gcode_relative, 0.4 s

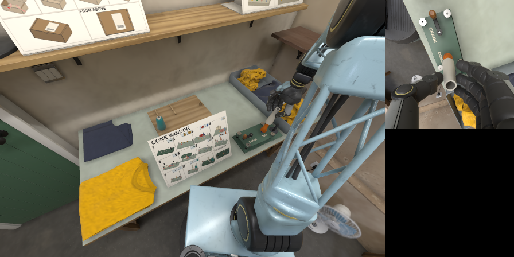R 585 -196 1028, 5 1 -100, 99 16 5, 23, tips 0 -25 176, 30 21 178, 0 22 179, -30 21 178. Base. Camera 13 210 1596, 59 5 -81, 9 -100 0

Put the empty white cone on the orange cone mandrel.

G91 G1 X0.1 Y-0.1 Z-10.4 A0.0 B0.0 C0.0 S7.8
